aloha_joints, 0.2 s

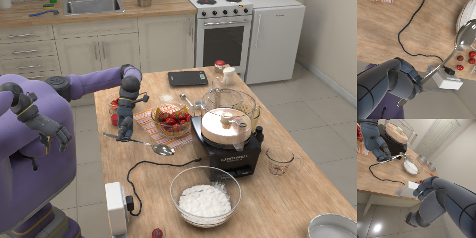R joints 135 24 -82 123 -86 88 -92, 365 -24 261, 0 0 -100, 97 26 0, 44, tips 17 11 106, 26 70 106, 7 70 106. L joints 90 68 -63 122 -68 68 -21, 455 182 192, 25 -95 -19, 5 -18 98, 0, tips 17 -33 105, 26 -45 106, 7 -45 106. Torso joints 297. Camera 1150 -587 948, -42 72 -55, 86 51 0
[1.569, 1.179, -1.106, 2.129, -1.179, 1.192, -0.366, 0.00, 0.017, -0.033, 0.105, 0.026, -0.045, 0.106, 0.007, -0.045, 0.106, 2.356, 0.413, -1.429, 2.149, -1.507, 1.535, -1.611, 0.53, 0.017, 0.011, 0.106, 0.026, 0.070, 0.106, 0.007, 0.070, 0.106, 0.297]

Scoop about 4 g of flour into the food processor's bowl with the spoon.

[1.628, 1.029, -1.162, 2.046, -1.305, 1.169, -0.174, 0.00, 0.020, -0.055, 0.094, 0.026, -0.030, 0.097, 0.007, -0.037, 0.102, 2.355, 0.413, -1.429, 2.150, -1.507, 1.534, -1.610, 0.53, 0.017, 0.011, 0.106, 0.026, 0.069, 0.106, 0.007, 0.069, 0.106, 0.297]
